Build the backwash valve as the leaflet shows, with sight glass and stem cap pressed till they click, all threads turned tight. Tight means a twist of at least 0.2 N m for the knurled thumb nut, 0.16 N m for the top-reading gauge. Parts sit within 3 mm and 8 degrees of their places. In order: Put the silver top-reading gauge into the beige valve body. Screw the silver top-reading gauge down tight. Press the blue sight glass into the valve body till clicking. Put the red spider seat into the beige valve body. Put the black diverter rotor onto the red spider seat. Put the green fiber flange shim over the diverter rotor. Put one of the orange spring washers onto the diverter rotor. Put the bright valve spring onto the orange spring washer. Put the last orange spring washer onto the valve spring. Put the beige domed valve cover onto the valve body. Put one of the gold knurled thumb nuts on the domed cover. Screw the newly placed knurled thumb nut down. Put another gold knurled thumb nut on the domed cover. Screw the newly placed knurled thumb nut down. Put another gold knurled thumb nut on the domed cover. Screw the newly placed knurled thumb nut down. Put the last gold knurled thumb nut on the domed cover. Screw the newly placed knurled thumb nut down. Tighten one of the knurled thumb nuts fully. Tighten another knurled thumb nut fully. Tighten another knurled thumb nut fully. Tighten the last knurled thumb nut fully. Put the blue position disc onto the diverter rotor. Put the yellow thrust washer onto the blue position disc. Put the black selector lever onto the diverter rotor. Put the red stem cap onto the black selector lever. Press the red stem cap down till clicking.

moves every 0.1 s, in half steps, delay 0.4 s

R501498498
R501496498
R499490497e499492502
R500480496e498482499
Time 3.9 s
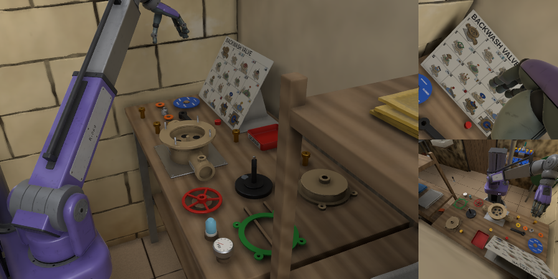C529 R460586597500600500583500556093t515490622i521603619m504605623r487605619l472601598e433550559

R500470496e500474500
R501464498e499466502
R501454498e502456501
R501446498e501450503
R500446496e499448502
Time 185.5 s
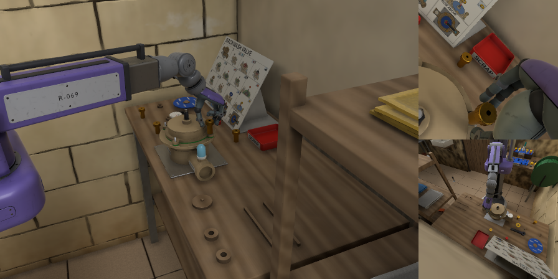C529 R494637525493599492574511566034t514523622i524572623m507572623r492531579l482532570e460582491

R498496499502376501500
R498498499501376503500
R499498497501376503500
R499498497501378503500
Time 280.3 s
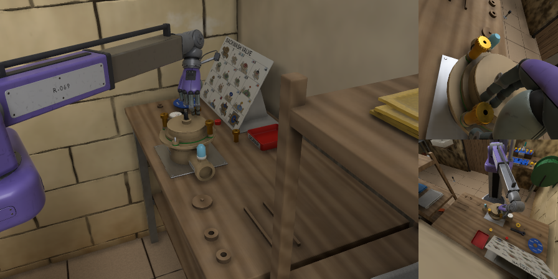C529 R483636553501599512491512401038t515521622i523573623m506574622r492531578l482533570e467581554

R538492500499410497500
R539500501501410498500
R539504501501410498500
R539508501501410498500
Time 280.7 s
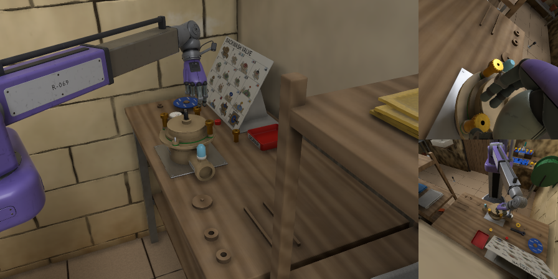C529 R489629553496600508536509407037t515521622i523573623m506574622r492531578l482532570e463576552

R539510502501408498500
R539512502503408499500
R539514502503408499500
R539516502503408499500
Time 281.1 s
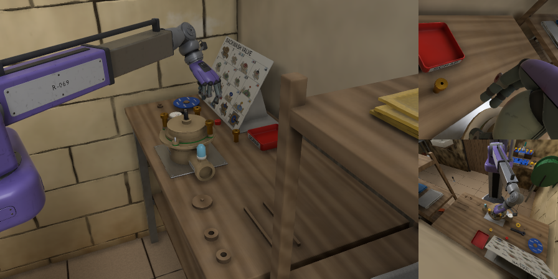C529 R496630554492600504584509446037t515521622i523573623m506574622r492531578l482532570e461577543

R539518501503408499500
R539520501503410499500
R539524501503408499500
R539528502504410502500
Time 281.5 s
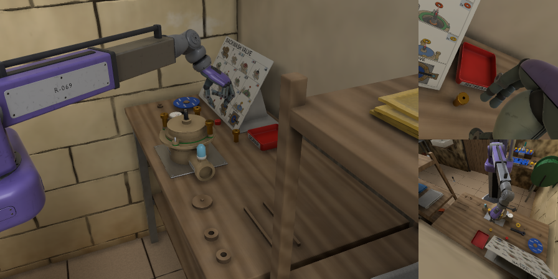C529 R504633555490600498599510508037t515521622i523573623m506574622r492531578l482532570e466579530

R537538502504414502500
R532546502504422500500
R524548500503442499500
R514542498502468501500
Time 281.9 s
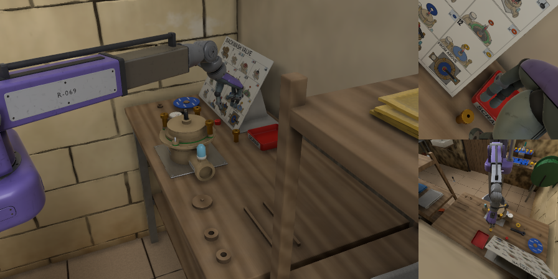C529 R512639556493599493575510566037t515521622i523573623m506574622r492531578l482532570e479584521

R505526498502488501500
R501508498502496501500
R499500497
hold
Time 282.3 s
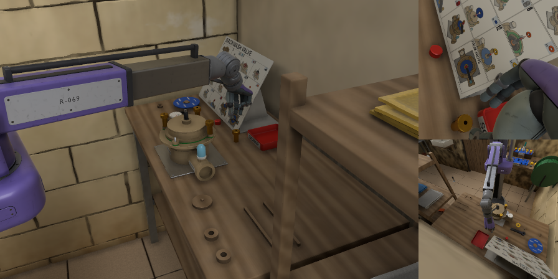C529 R517648556496600491542509590037t515521622i523573623m506574622r492531578l482532570e492592518

hold
hold
hold
R500496496
R501496494
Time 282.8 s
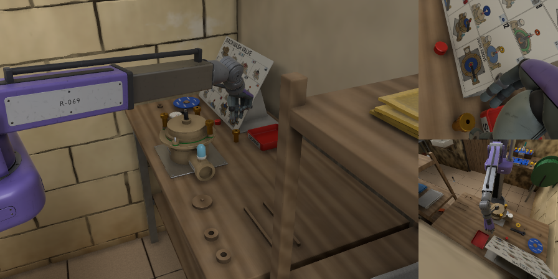C529 R518650556496600492540509591037t515521622i523573623m506574622r492531578l482532570e492594517

hold
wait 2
R499510497
R498524499
R500544500
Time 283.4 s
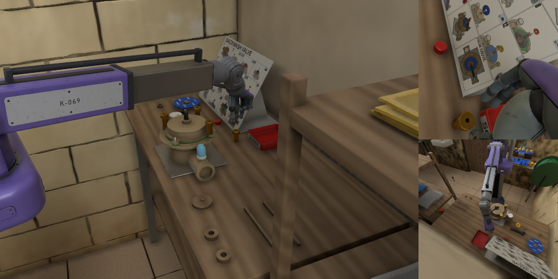C529 R518649556496600492540509591037t515521622i523573623m506574622r492531578l482532570e493593517

R500556500
R499554497
R499536497
R499516497
R499504497
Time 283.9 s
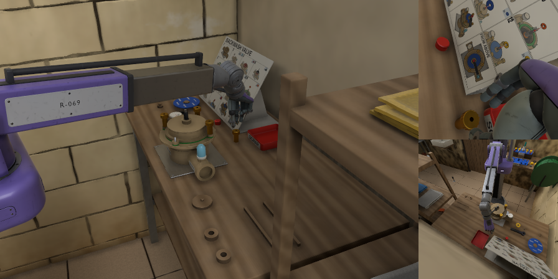C529 R518656556496600492540509591037t515521622i523573623m506574622r492531578l482532570e493601517

hold
hold
hold
Rt500503500i500498500m500498500
